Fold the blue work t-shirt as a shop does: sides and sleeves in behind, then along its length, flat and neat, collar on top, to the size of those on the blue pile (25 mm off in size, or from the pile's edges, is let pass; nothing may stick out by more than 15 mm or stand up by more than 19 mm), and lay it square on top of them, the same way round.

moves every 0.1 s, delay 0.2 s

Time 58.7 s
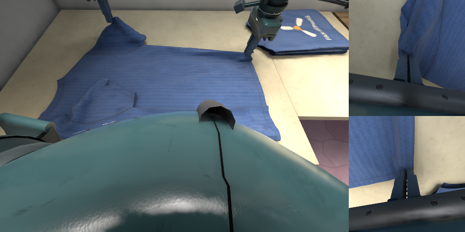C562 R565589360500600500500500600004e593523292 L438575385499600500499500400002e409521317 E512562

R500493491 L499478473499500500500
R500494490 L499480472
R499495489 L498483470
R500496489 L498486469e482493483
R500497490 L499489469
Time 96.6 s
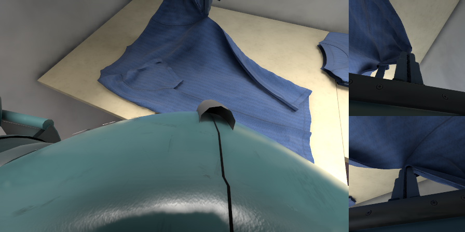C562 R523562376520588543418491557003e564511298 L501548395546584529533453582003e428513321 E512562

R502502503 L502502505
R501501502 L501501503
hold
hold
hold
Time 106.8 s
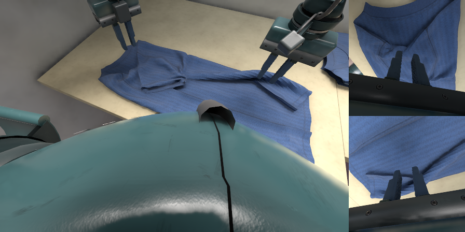C562 R561574315500600500416500554020e618517267 L462575350503600497581499558019e399515309 E512562

R521505496500499500500 L499508520501514500500
R520506497500499500500 L500510520501515500497
R520508497500498500497 L500510519501515500500
R520510497 L500511519500515500500
R519512496500499500496 L500511518500515500500
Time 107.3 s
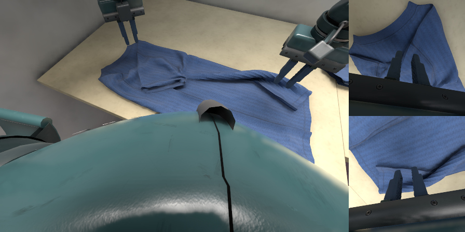C562 R572576313500600500414500552020e624520258 L462579361500600500594500535019e405517313 E512562

R518512497500499500500 L501511517500515500500
R517512497499498500500e504502490 L500511516501514500500
R514511498e504502491 L500510514501512499500
R512509499 L500509511500509499497
R509508499 L501507509500507500497
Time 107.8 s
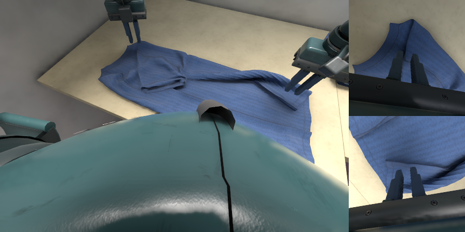C562 R582583312500600500413500549015e628524251 L462585370499600500600501508016e410521317 E512562

R507507499500499500500 L501506507500506500500
R505504499 L500504505501504500500
R503502500 L500502503501503500500
R501501500 L500501501
hold
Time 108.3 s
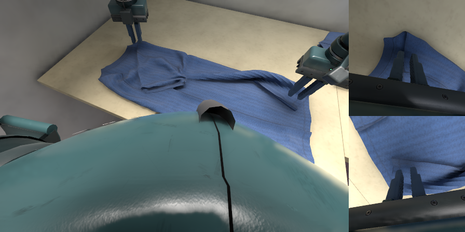C562 R587587311500600500412500548015e629526248 L462589375500600500600500495013e413523319 E512562

hold
hold
R500503499 L500502500
R499506499500501500500 L501505500
R499510498501502500500 L501508500499499500500
R498511497501502500500 L502508501
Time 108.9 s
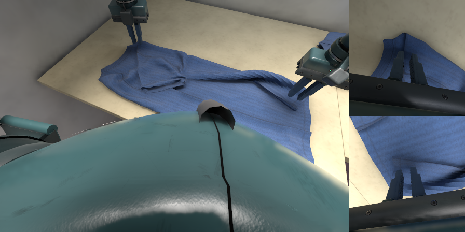C562 R587588311500600500412500548015e629526248 L462590375500600500600500493013e413523319 E512562

R499510497500502500500 L502507501
R499508499 L502506500
R499505500500501500500
R500502500500501500497
hold
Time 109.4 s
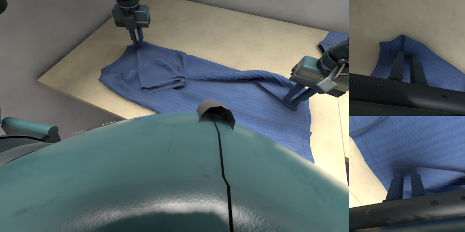C562 R587593310500600500414500551015e629528248 L463594375500600500600500494013e414525320 E512562

hold
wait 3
R500500500500500500503 L500501500
R500501500 L500502500
R500502500500500500497
L500501500
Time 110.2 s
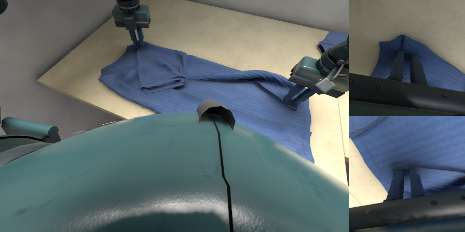C562 R587593310500600500414500552015e629528248 L463594375500600500600500494013e414525320 E512562

R500501500 L500501500
R500501500 L500502500
R500502500 L500502500
R500502499500499500500 L500502500
hold
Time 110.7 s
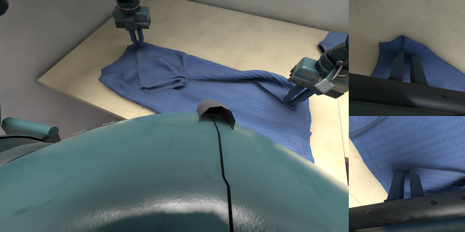C562 R587593310500600500414500552012e629528248 L463595375500600500600500494013e414526320 E512562

R502500498500498500503 L499501500
R503500497500497500503 L497501500500499500500
R504501496500495500503 L496502499500498500500
R504501495500495500497 L496502499500498500500
R505501494500494500500 L496501499500498500500
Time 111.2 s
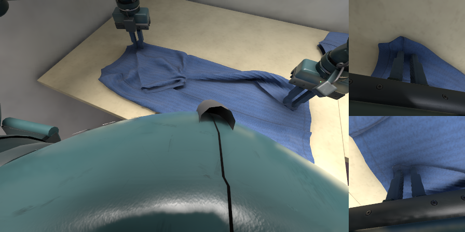C562 R587594309500600500413500549015e630529247 L462595375500600500600500494013e414526320 E512562

R505501493500494500500 L496501499500498500500
R505501494500494500500 L496501499500498500500
R505502494500494499500 L496501499500498501500
R505501494500494499500 L495501498500498501500
R505501493500494500503 L495501498500498500500
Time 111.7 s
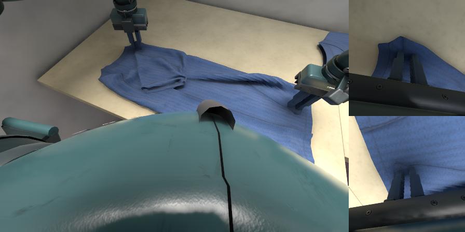C562 R590594306500600501408500539012e631529243 L460596374501600500600499498013e412526319 E512562

R505501494500495500500 L496502499500498500500
R505501495499495500500 L497501499
R504501496499496500497 L497501499500499500500
R503501497
R501501498500499500500 L498502500
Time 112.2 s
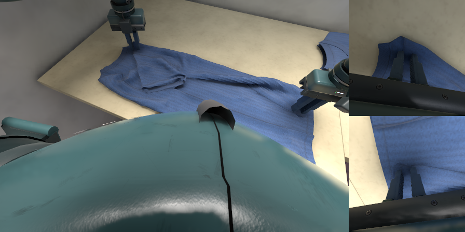C562 R592594303500600501404500529015e632530239 L458596374500600500600500501013e410526318 E512562

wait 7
R501501500 L500501500
hold
R502502499
R504501498
R505501498
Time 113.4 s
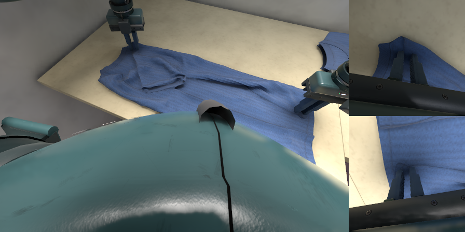C562 R593594302500600501404500527012e632531237 L458596374501600500600499502013e409526318 E512562

R505501498
R505501498
R506501498
R506501498
R505501498
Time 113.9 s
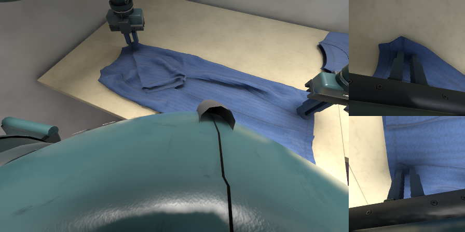C562 R595594301500600501404500527012e633531235 L458596374501600500600499502013e409526318 E512562

R504502498
R503501499
R502501499
hold
R501501500
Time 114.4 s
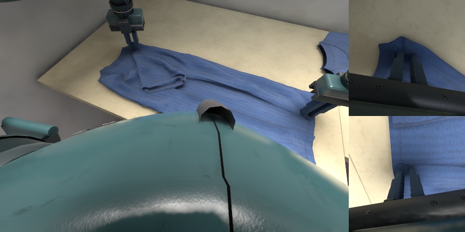C562 R597594300500600501404500527013e633532233 L458596374501600500600499502013e409526318 E512562

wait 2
L500502501
R500500500
R500498500 L500502501
R500497501 L500502502
R500495501500500500503 L501502503
R500494501 L501502503
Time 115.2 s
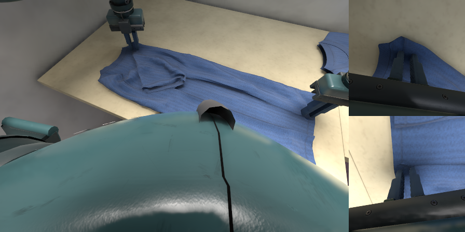C562 R597594300500600501404500527012e633532233 L458596374500600500600500502013e410526318 E512562

R500493501 L501502503
R499493501
R499493501 L500497501
R500493501 L500492501
R500494501 L500486500
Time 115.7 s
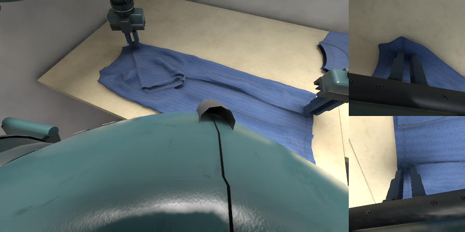C562 R597591300500600501404500527015e633531233 L458596375500600500600500502013e411526319 E512562

R500494502 L500483499
R501495502500501499500 L500486498499500501500
R501496502500502499504 L499490497498501502500
R502496503500502500500 L497494493498502504500
R502496504500502500500 L494495489497503505500
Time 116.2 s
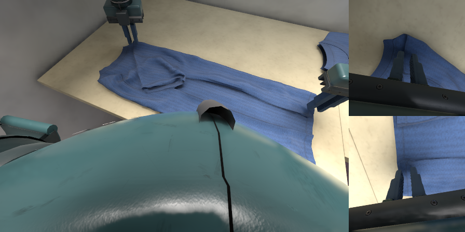C562 R597587301500600501404500528015e633530234 L458589374500600500600500502013e410524318 E512562

R503496505499502500500 L492496484497504505500
R504496506499502500505 L490496480497504505500
R504496507500502500500 L488497475496504505500
R504497508 L487497473496504505500
R505497508500502500500 L487497471497503506500
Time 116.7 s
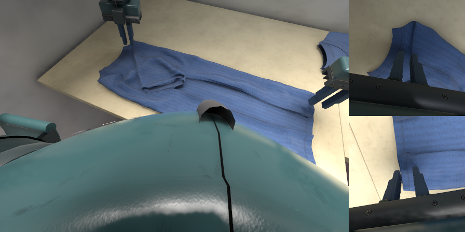C562 R599585303500600500405501531024e632529235 L455586368492600495600508496013e408521316 E512562

R505497508500502500505 L486497470497503506500
R505497508500502500500 L486497470496504505500
R505497508500502500503 L486498471496504505500e488494490
R504498508500502500500 L487498472496504505500e490494491
R504498507500502500500 L488498473496503505500
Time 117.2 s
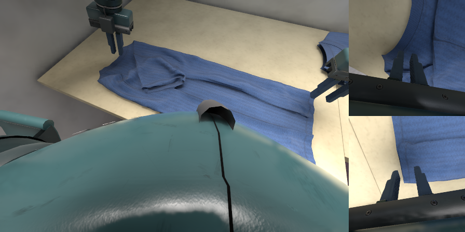C562 R601583308500600500406500534029e632529238 L448585352481598490598518489013e400520311 E512562

R503498506500502500500 L489499477496503505500
R503499505500502500505 L490499480496504506500
R503499504500502500500 L493499485497504505500
R502499503500502500500 L495500489497503504500
R501499502500502500500 L496504493
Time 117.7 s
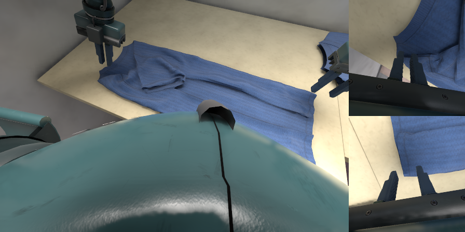C562 R603582311500600500407500538037e631528241 L441584339471595485595526481013e395518307 E512562

L498508496
L499513497
L499515498500500501500
L499515498
L499513498
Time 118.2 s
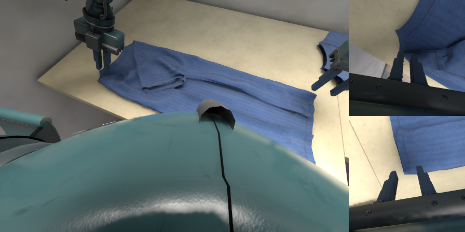C562 R604582312500600500408500540037e631528241 L440587335467593484593529477013e395519307 E512562

L498509497
L498505496
L498502495
L498500495
L497500495
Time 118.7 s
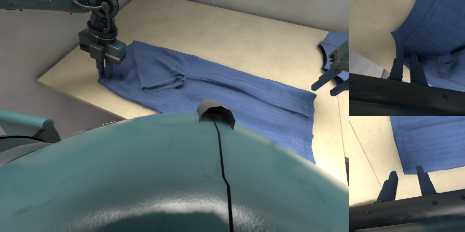C562 R604582312500600500408500540037e631528241 L439593334467593484593529477013e394522307 E512562

L497500494
L496500493
L496500493
L496501492
L495501492
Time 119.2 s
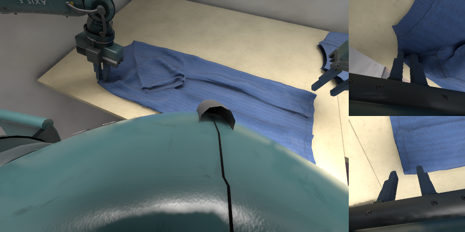C562 R604582312500600500408500540037e631528241 L437593330467593484593529477013e392522305 E512562

L495500492
L496500492
L497500493
L497500495
L498500497
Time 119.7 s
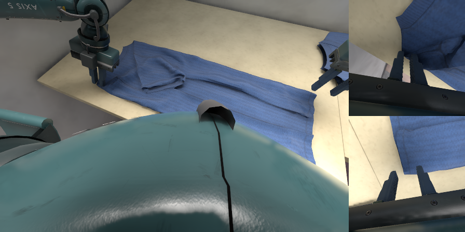C562 R604582312500600500408500540037e631528241 L435593326467593484593529477013e389523302 E512562

L499500498
hold
hold
hold
hold
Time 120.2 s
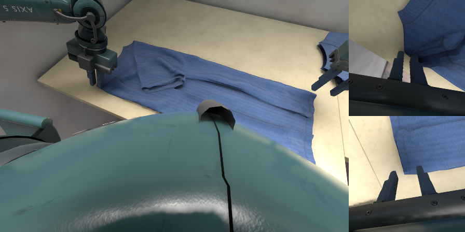C562 R604582312500600500408500540037e631528241 L434593325467593484593529477013e388523301 E512562

R500500500500501500500 L500498500
R499500500500502500500 L500495500
R497500499500504500500 L500490501
R496499498500506500500 L501486502
R495498498500507500500 L501484502e500491498
R494498498500509500500 L501484502
R492498498500512500500 L502489503500504499500
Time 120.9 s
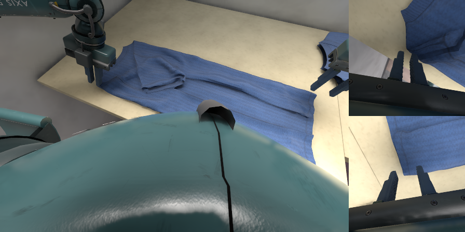C562 R603582311500600500411500545037e631528242 L434589325467593484593529477013e387522301 E512562

R490497497500513500500 L504494504499508497500
R490497497500514499500 L508497504499512496500
R490497496500514499500e499496502 L513499504499515496500
R489498496500514500500e499494501 L518500503499516496500
R489498496501514501500 L522499503499517495500
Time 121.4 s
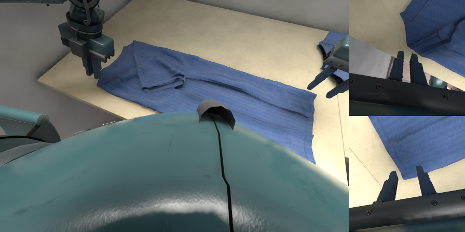C562 R598580310500600499423501563037e631527242 L436584327469594486591526468013e388520301 E512562

R489498496500515500500 L526499502499517495500
R489497496500515500500 L529500501499516495500
R488498497500514500500 L532500501499516495500
R489498496500514500500 L534500501498517495500e521494515
R488498496500514500500 L536499501498517495500e523493515
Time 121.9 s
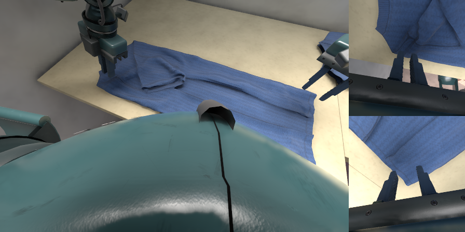C562 R592579308501600499442501582037e631525243 L449583328473596494579518441013e394518306 E512562

R488498496500514500500 L537499501499516495500
R488499496500514500500 L538500501499516495500
R488499496501515500500 L538500500499516495500
R488499496501515500500 L537500500499516495500
R487498495500514500500 L536500500499517494500
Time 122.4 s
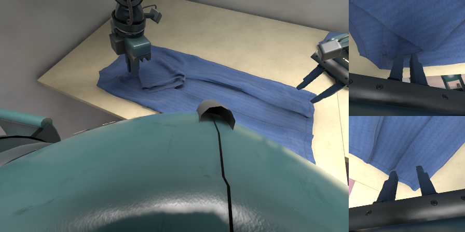C562 R586578306501600499466501594037e630524245 L468583329481598498558510419013e407516314 E512562

R487499495500514501500 L535500500499517494500
R488499496500514501500 L533500500499516495500e522499508
R488499496500514500500 L531500500499516495500
R487499496500514500500 L527500500499516495500
R486500495501514500500 L523500500499517495500
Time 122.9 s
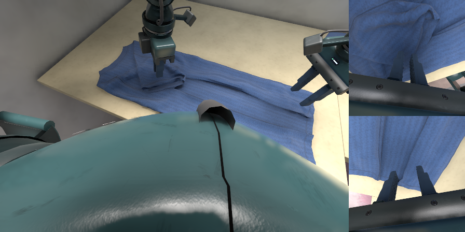C562 R580578303500600500492500600037e629524246 L487583329490599501531504405013e420516320 E512562

R487500495501514500500 L519500500499516495500
R487500495501513500500e498495504 L514500501499514495500
R486500495501513500500e498493504 L510501501499511496500
R486500494501513500500 L507506501499506498500
R486500493501512500500 L506511501
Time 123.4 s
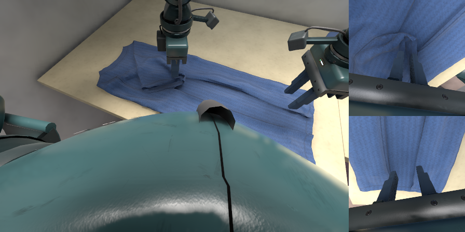C562 R573578301500600501518499598037e628522249 L499583329499600500502500400013e426518322 E512562

R486500493501512501500 L505515502
R486500493502513501500 L504517501
R485500493502513500500 L503517501
R485500493501513500500 L503515501
R485500494501513500500 L502510501
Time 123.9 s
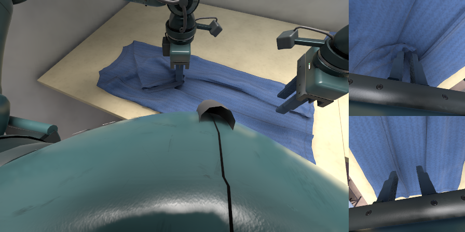C562 R565578297500600503541497591037e627520252 L502589330500600499497499400013e428522324 E512562

R485500494501513500500 L501505500
R485500494501512501500 L500502500
R485500494501512501500e492491510 L500500500500501500503
R485500495501513500500 L499496500500504500500
R484499496501513500500 L499492501500508500500
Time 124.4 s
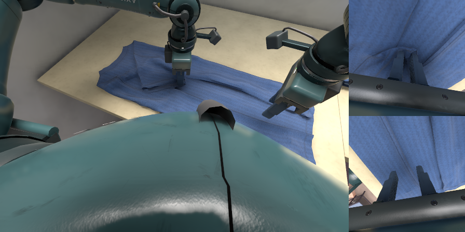C562 R557578294501600505561495579037e624517257 L503594330500600499497499400013e430525324 E512562

R484500496501513500500 L498487502500510500500
R484500497502513500500 L498482503500510500500
R484500498502513500500 L497480504500510500500
R484500499501512501500 L496481504500510500504
R483500500501510501500 L496486504500510500500e496490497
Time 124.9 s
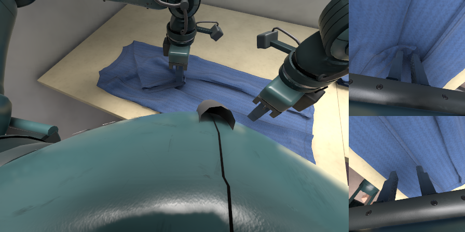C562 R548578291503600507578493562037e618512265 L502589331500600500484500401016e429522324 E512562

R483500500501508501500 L497491504500511500500e497494498
R482500501501507501500 L497495505500513500500
R481500502501506502500 L496497505500514499503
R480500502501506502500 L496498506499514499500
R480500502502506501500e482492514 L496498506499514499500
